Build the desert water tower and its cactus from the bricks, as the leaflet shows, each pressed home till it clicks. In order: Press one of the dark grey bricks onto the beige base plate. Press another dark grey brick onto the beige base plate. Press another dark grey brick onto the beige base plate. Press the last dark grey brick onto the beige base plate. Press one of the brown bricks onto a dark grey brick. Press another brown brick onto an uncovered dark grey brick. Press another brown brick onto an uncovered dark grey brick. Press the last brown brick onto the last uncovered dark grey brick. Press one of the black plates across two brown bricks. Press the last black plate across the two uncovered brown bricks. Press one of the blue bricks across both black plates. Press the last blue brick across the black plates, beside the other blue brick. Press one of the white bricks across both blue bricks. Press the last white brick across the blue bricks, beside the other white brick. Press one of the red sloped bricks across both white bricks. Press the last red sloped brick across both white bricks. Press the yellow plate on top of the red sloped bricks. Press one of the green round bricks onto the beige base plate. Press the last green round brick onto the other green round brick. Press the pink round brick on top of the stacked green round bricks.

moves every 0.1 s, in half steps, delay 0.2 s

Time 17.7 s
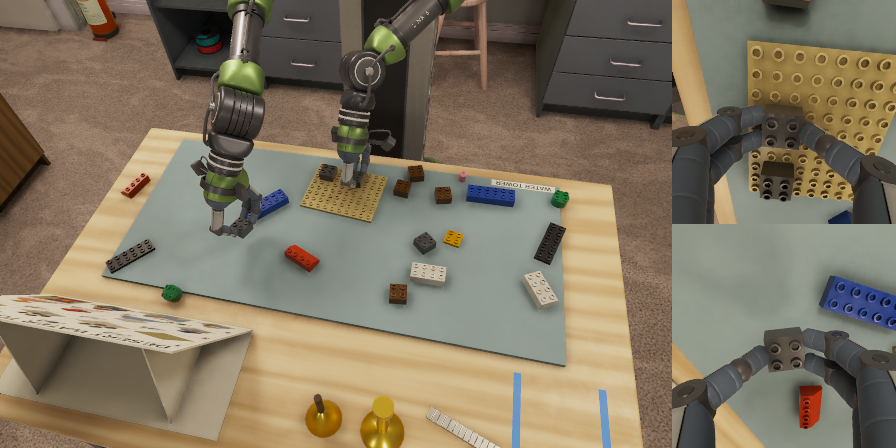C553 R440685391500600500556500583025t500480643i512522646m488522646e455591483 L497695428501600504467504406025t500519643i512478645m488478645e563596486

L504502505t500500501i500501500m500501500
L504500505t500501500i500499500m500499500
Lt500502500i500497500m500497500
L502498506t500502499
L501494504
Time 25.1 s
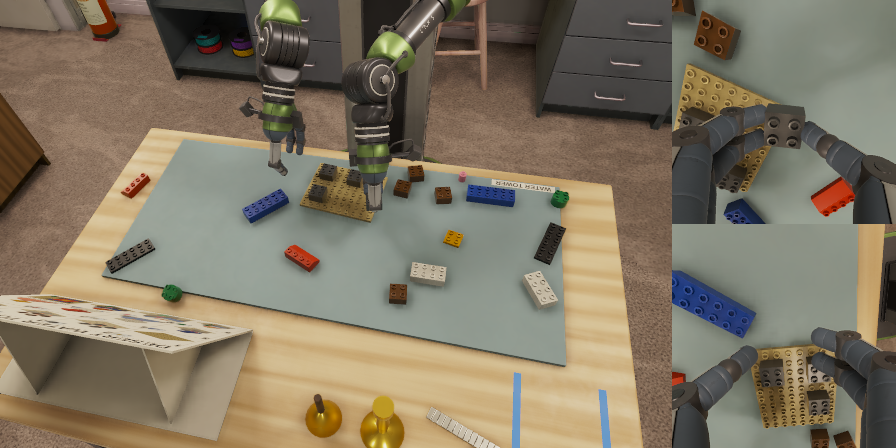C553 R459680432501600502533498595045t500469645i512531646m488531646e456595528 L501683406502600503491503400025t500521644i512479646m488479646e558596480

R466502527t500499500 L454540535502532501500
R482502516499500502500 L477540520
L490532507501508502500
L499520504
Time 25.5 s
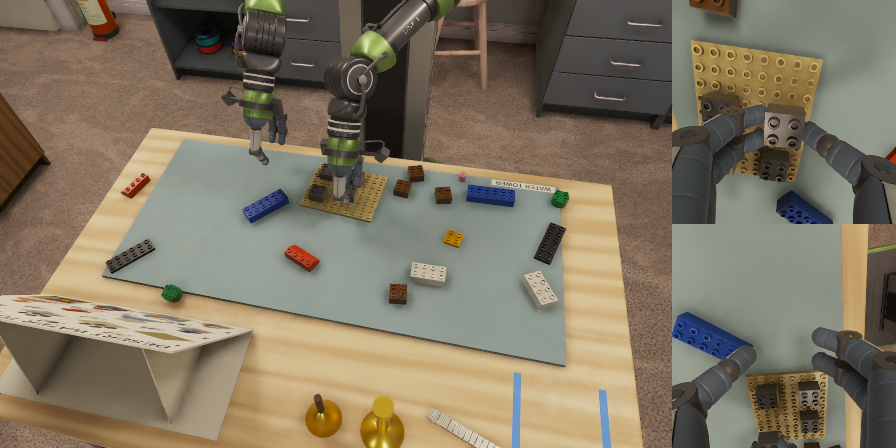C553 R452679437501600500533500595046t500468645i512531646m488531646e457594534 L492688413503600504469505405025t500521644i512479646m488479646e556595479

hold
L501502502
hold
hold
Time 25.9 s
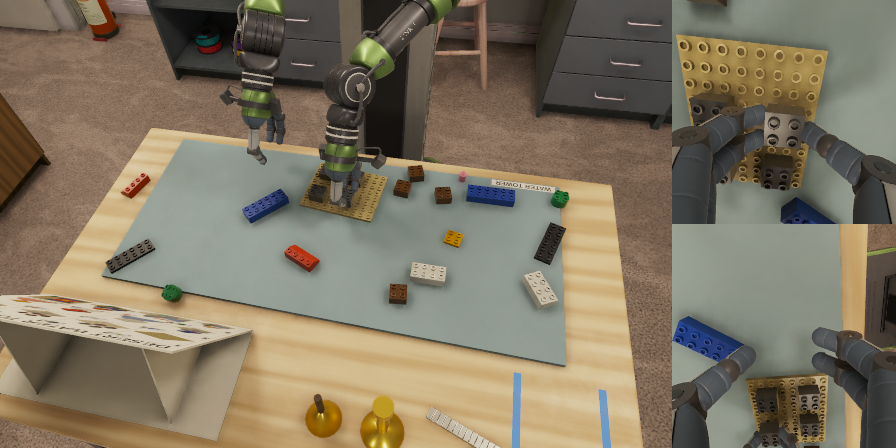C553 R451680437500600500533500595046t500468645i512531646m488531646e457593535 L492692413502600504467505406025t500521644i512479646m488479646e554595477

hold
L501502502
L501506504t500472487
L501508504
L501510504
L503506503
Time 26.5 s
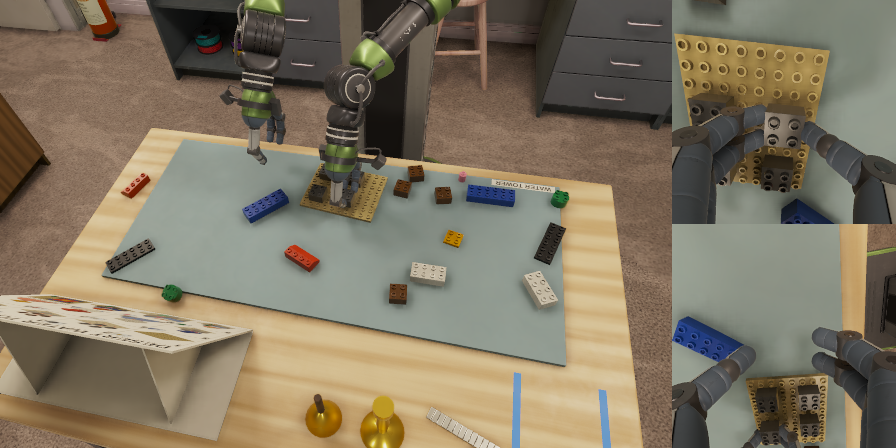C553 R451680437500600500533500595046t500468645i512531646m488531646e457593535 L492692413502600504467505406025t500521644i512479646m488479646e554595477

L505504503
L501502504
L499500504
L496500501
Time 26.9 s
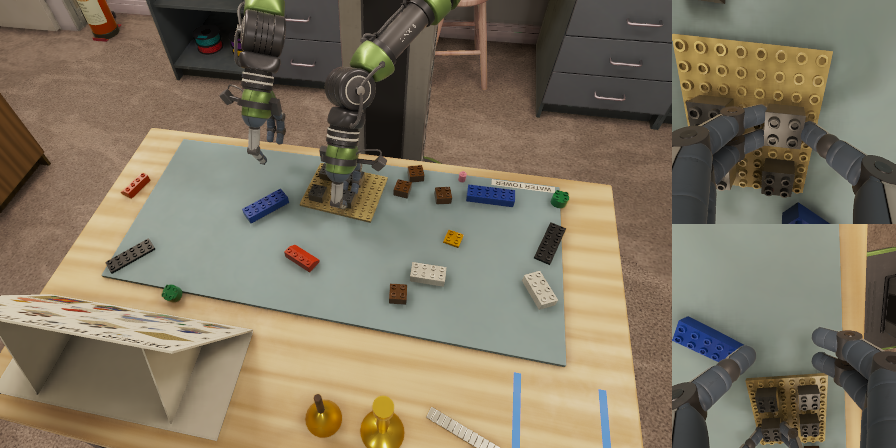C553 R451680438500600500533500595046t500468645i512531646m488531646e457593535 L492694414502600504467505406025t500521644i512479646m488479646e554595477

L498500499
L499500496
L503500497
L504506499
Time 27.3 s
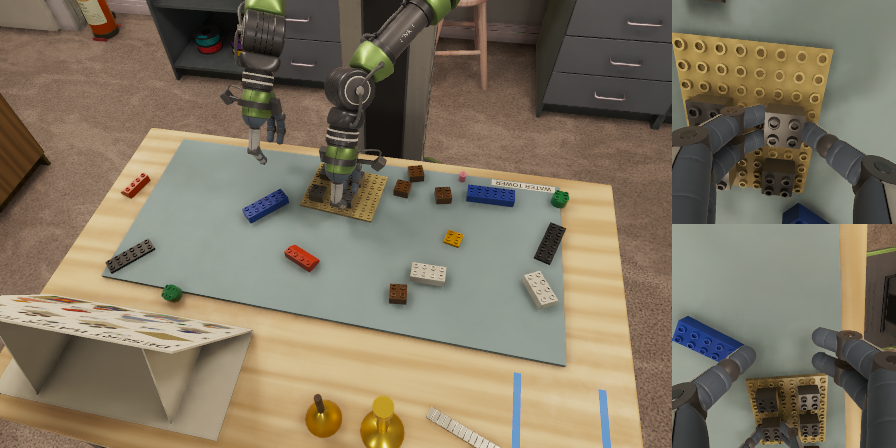C553 R451680438500600500533500595046t500468645i512531646m488531646e457593535 L492694414503600504467505406025t500521644i512479646m488479646e553595477

L503514503
L503522503
L501526502
L501522502
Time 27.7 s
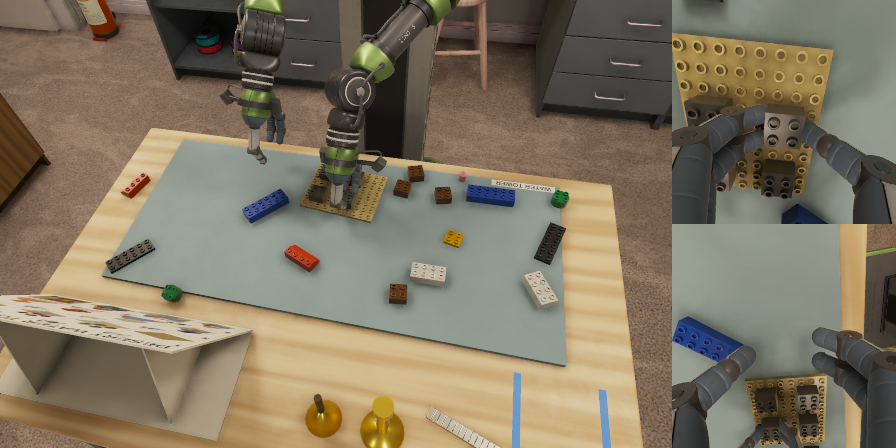C553 R451680438500600500533500595046t500468645i512531646m488531646e457593535 L492694413502600504467505406025t500521644i512479646m488479646e553595477

Lt500470485i500526489m500526489
hold
hold
hold
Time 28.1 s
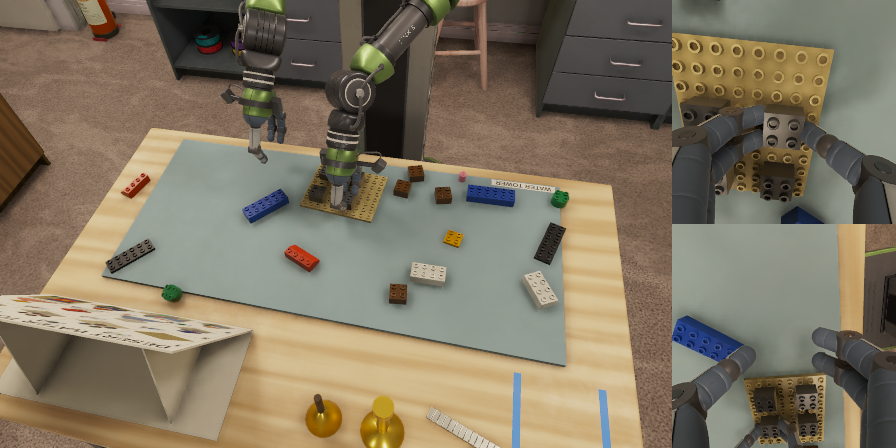C553 R452679438500600500533500595046t500468645i512531646m488531646e457593535 L492695413502600504467504406025t500520643i512479646m488478645e552595476

hold
L504510505t500485494i500514496m500514496
L504502505t500501500i500501500m500501500
L503500503t500501500i500499500m500499500
R500500500 Lt500502500i500497500m500497500
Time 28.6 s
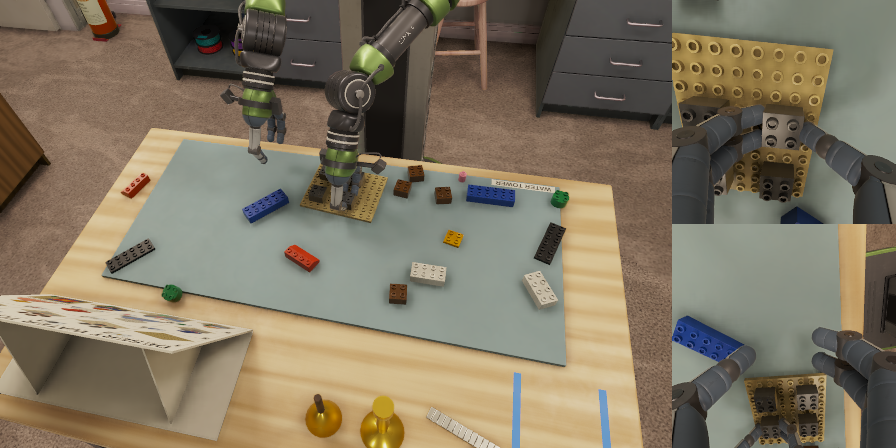C553 R452679438500600500533500595046t500468645i512531646m488531646e457594535 L492695413502600504467504406025t500520643i512478646m488478645e552595476

L501498504
R505500503 L501494504
R517500501500498500500 L503480503t500501500i500499500m500499500
R534500500500494500500 L504464501
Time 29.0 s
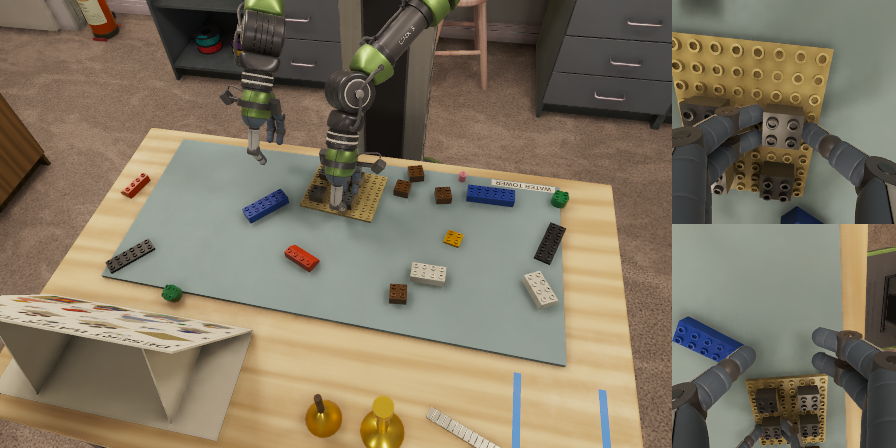C553 R451680437500600500533500595046t500468645i512531646m488531646e457594535 L491695413502600504467505406031t500523643i512475646m488475646e553595476

R564502498500490500500 L515442495500498500500
R594504495500486500500 L532426488500496500500t500505501i500495500m500496500
R619506494500482500500 L561422480498490501500t500507502m500495501
R629506493500480500500 L587426470498484501500t500507502i500495501m500495501
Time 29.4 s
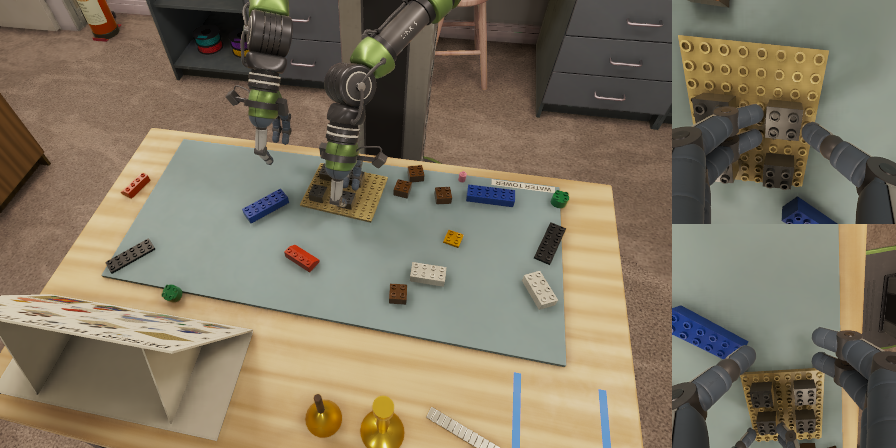C553 R456680437500600500530500595046t500468645i512531646m488531646e456594535 L492690413502600504468505406032t500524643i512475646m488474646e555595478

R634508493500480500500 L606434464498480501500t500505502
R636508493499480498500 L615442459498478501500t500503501
R634508495499478498500 L619452458496478501500m500499500
R634508493499478498500 L623458457496478499500
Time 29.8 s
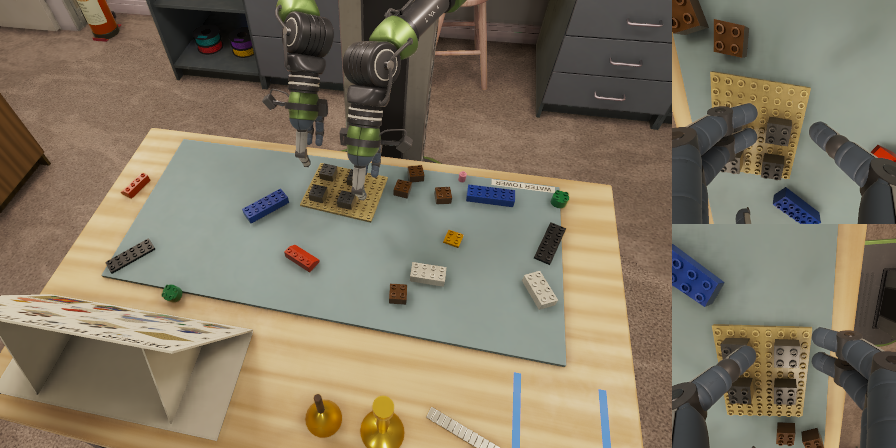C553 R476681436499600500520500598046t500468645i512531646m488531646e452595528 L504678409501600503475504403044t500531645i512469647m488470647e563596485

R634508493499478498500 L623466457496478499500
R634510493499480498500 L619472458496478499500
R632512494501480498500 L608482463498480499500
R628512495502480499500 L593490468498482499500
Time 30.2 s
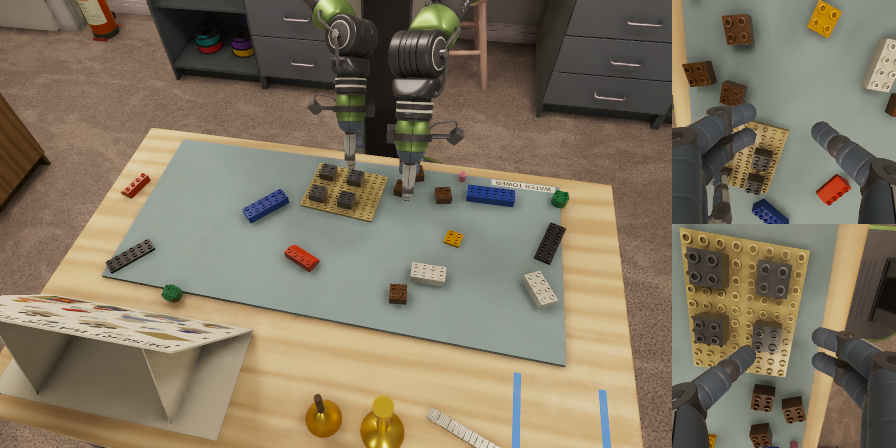C553 R502683434499600499506501600047t500467645i512531646m488531646e456596515 L527670400500600502489502401046t500532645i512469647m488469647e567596492

R613512495502482499500 L568498477498486499500
R595512497500484500500 L545502484
R570510498499490498500 L523502493
R546506499499492498500
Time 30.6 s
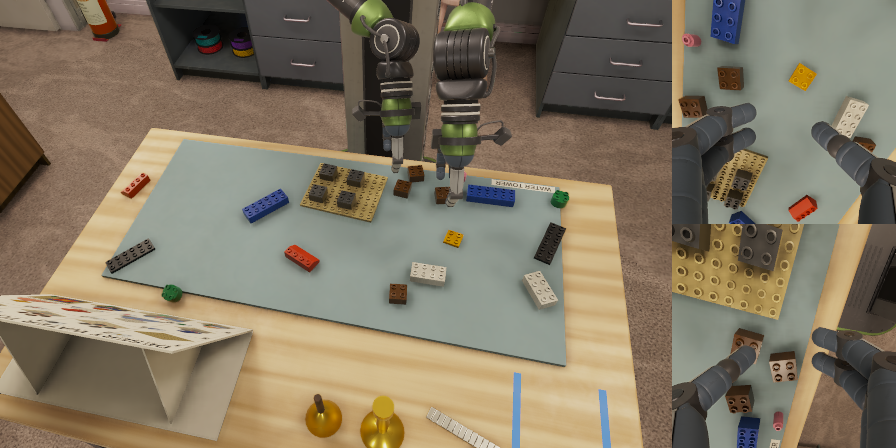C553 R522685432499600500495500600047t500467645i512531646m488531646e466595505 L542668394500600501499501400046t500532645i512469647m488469647e566596493

R525502501
hold
hold
hold
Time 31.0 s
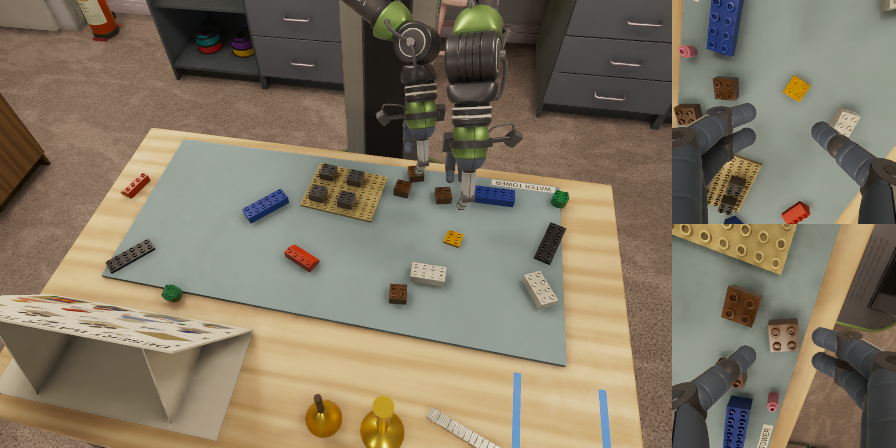C553 R530687432499600500490500600047t500467645i512531646m488531646e470595502 L544668393500600500500500400046t500532645i512469647m488469647e566596493

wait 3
L499498504
hold
hold
L499498502
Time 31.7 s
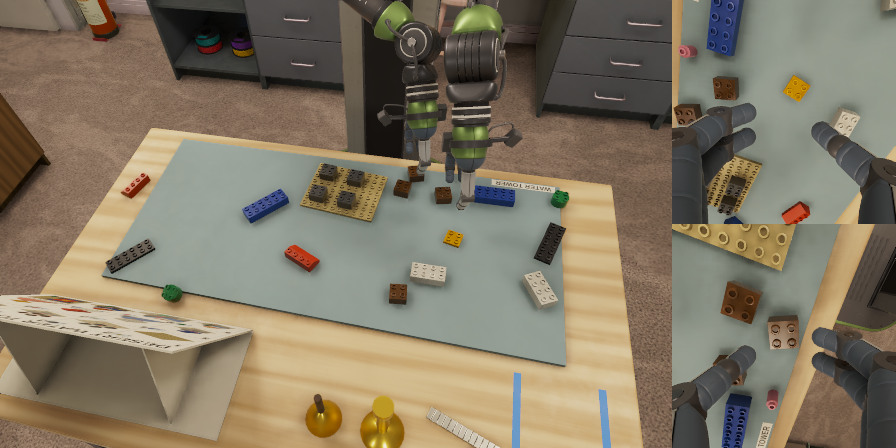C553 R530686432500600500490500600047t500467645i512531646m488531646e470595502 L544668394500600500500500400046t500532645i512469647m488469647e566596493

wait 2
R498506501500504500500
R498516501500506500500
R497532503500506500500
R497544503t500504500i500497500m500497500
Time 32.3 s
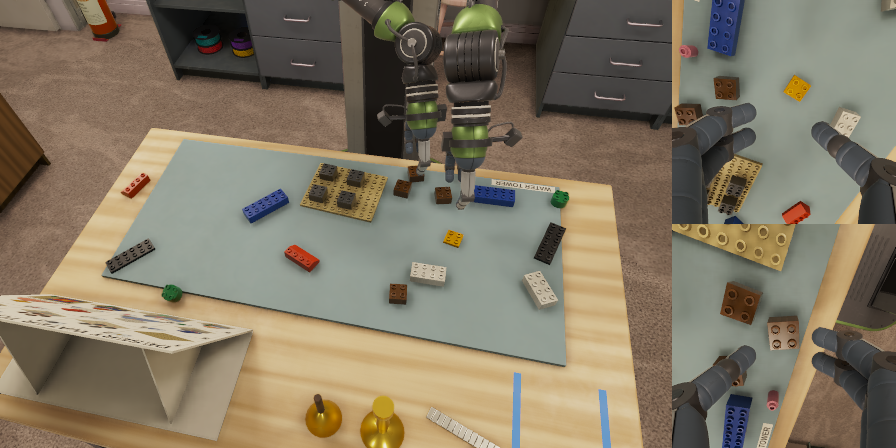C553 R530687432500600500491500600047t500467645i512531646m488531646e470594502 L544668394500600500500500400046t500532645i512469647m488469647e566596493

R499542502500502500500t500505500i500496500m500496500
R501532502
R501518502t500505500i500496500m500496500
R499508502t500505500i500496500m500496500
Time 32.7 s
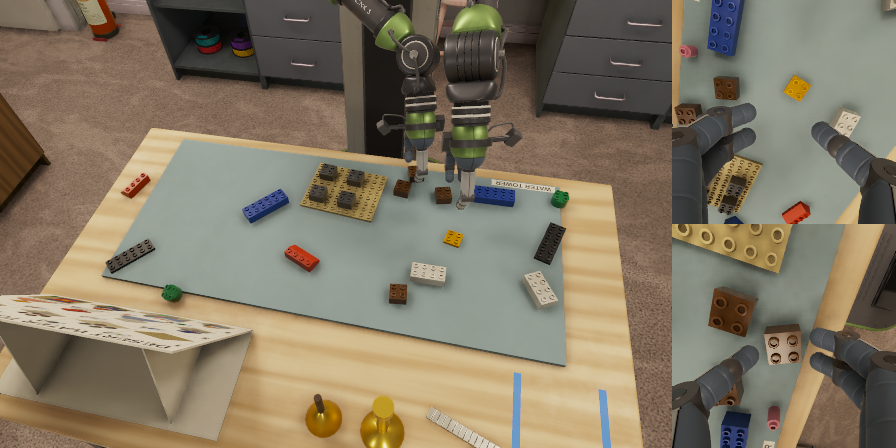C553 R530694432500600500493500600041t500471645i512529646m488528646e473594499 L544668394500600500500500400046t500532645i512469647m488469647e566596493

Rt500505500i500496500m500496500
Rt500505500i500496500m500496500
R499488502t500505500i500496500m500496500
R499472502t500499500i500496500m500496500
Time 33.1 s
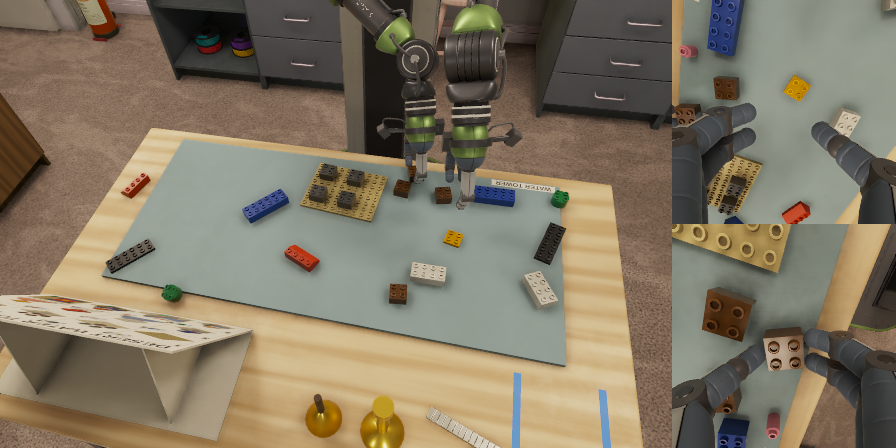C553 R530695432500600500494500600031t500476645i512525646m488524646e475593498 L544668394500600500500500400046t500532645i512469647m488469647e566596493

R498454501t500506498i500496499m500496499
R492444502500502500500t500519492i500487496m500486496
R470446498500510500500t500532484i500478491m500478491
R444454496500520500500t500533483i500475490m500475490
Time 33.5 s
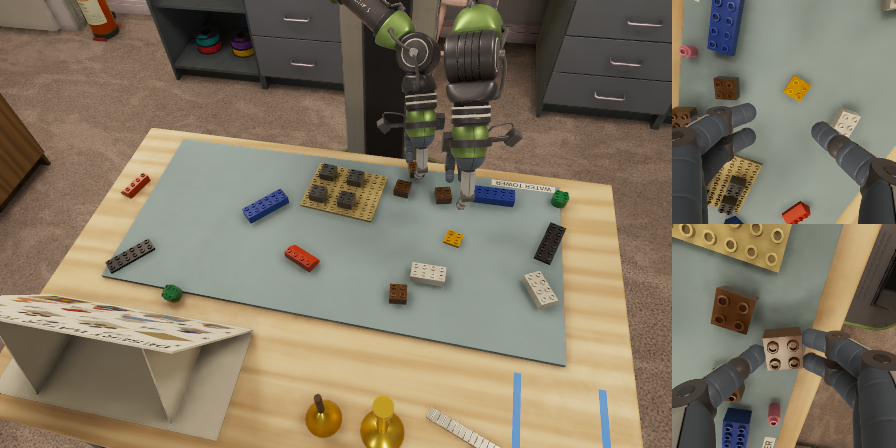C553 R530691432500600500494500600028t500477645i512522646m488522646e473594500 L544668394500600500500500400046t500532645i512469647m488469647e566596493

R412466493500530500500i500474489m500474489
R393476492500538500500t500530485m500473489
R384488491500540500500
R384498491500540500500
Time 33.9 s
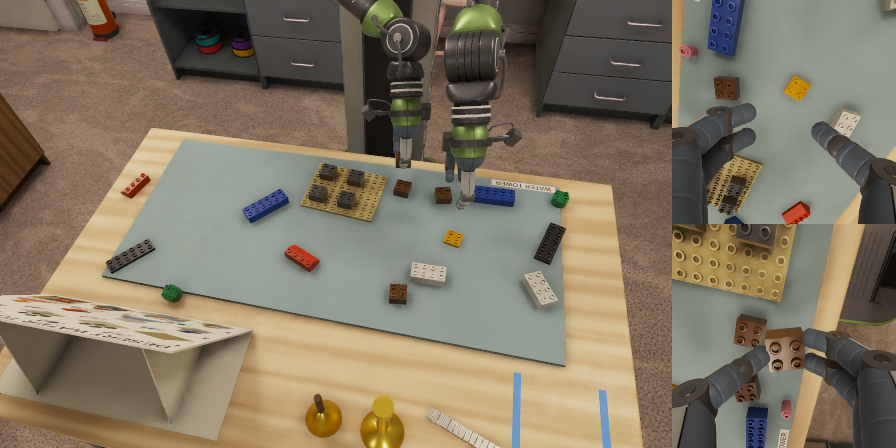C553 R518683431500600500509500600025t500480644i512522646m488522646e464596506 L544668394500600500500500400046t500532645i512469647m488469647e566596493

R399508491499534502500
R419516493499528502500
R449522497499518502500
R473522500500510500500
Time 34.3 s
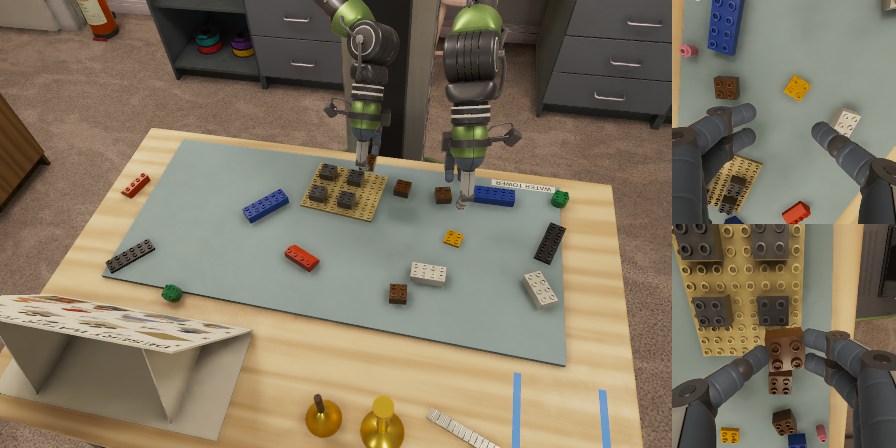C553 R502683429500600500527500596025t500480644i512522646m488522646e459596511 L544668394500600500500500400046t500532645i512469647m488469647e566596493

R490516501
hold
hold
hold
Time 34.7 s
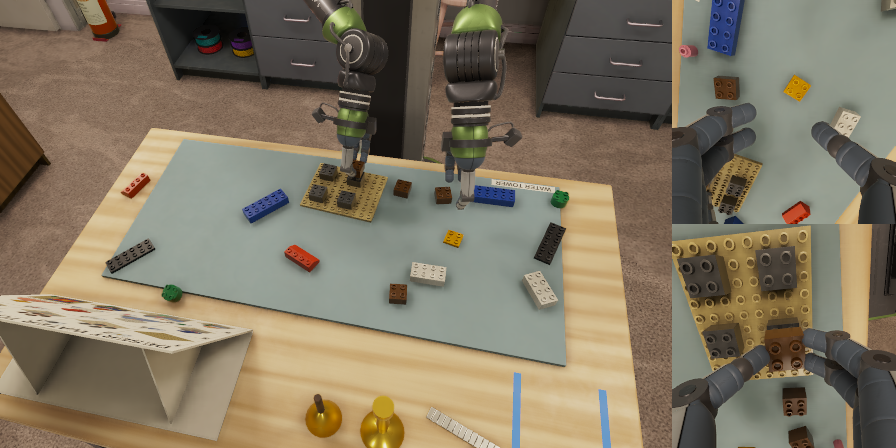C553 R497687429500600500533500594025t500480644i512522646m488522646e459596511 L544668394500600500500500400046t500532645i512469647m488469647e566596493

hold
R500502500504500499500
R499504498507498496500
R499508498507498496500
R498510501
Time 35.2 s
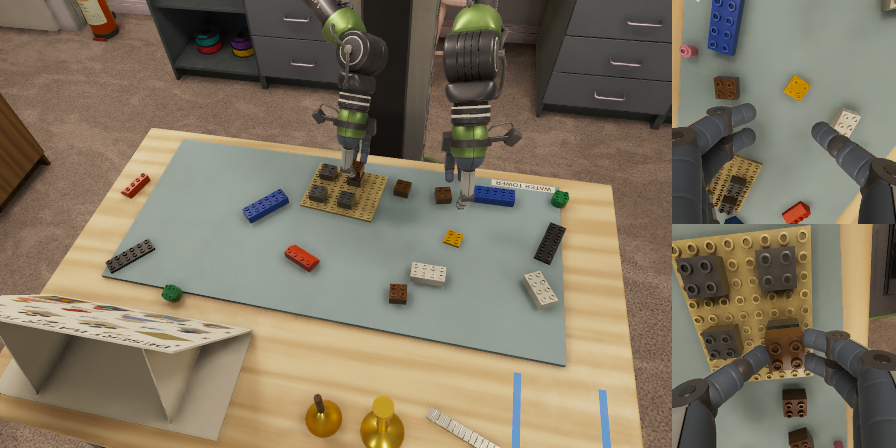C553 R497687429501600501533498594025t500480644i512522646m488522646e459596511 L544668394500600500500500400046t500532645i512469647m488469647e566596493

R499508502502500499500
R499504504
R501502504
R503502503
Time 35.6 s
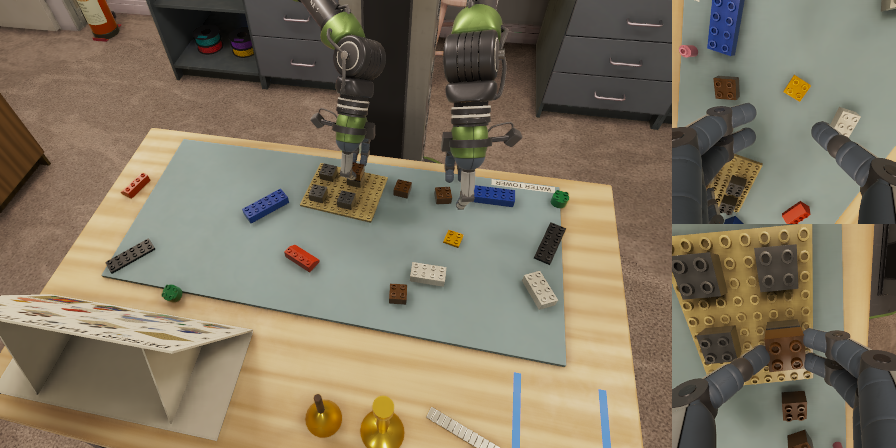C553 R497688428502600504532495595025t500480644i512522646m488522646e460596509 L544668394500600500500500400046t500532645i512469647m488469647e566596493

R502502499
R501502498
R498500499
R496502499
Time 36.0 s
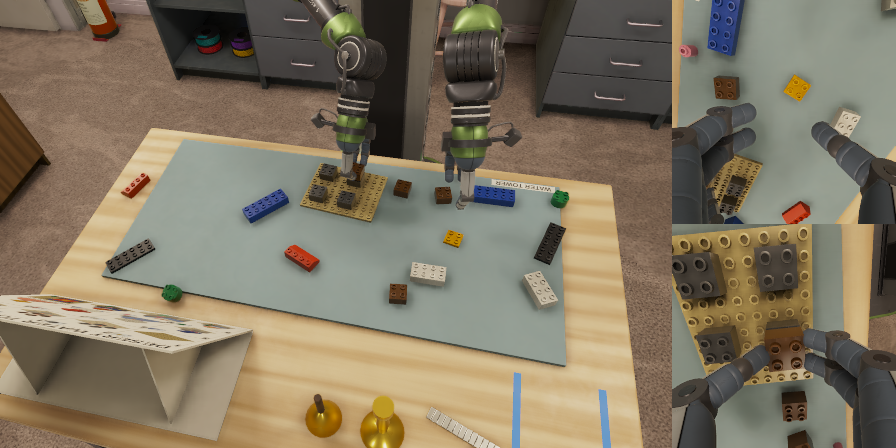C553 R497689428502600504532495594025t500480644i512522646m488522646e460596509 L544668394500600500500500400046t500532645i512469647m488469647e566596493

R497508503
R499516504t500529486i500473489m500473488
R499522504
R501526502
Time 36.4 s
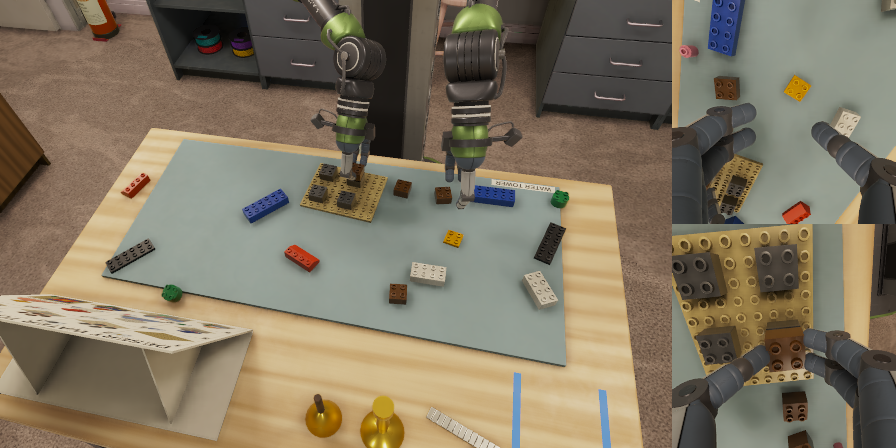C553 R497689428502600504532495594025t500480644i512522646m488522646e460596509 L544668394500600500500500400046t500532645i512469647m488469647e566596493

Rt500531484i500475490m500474490
R499522502
R499522504
hold
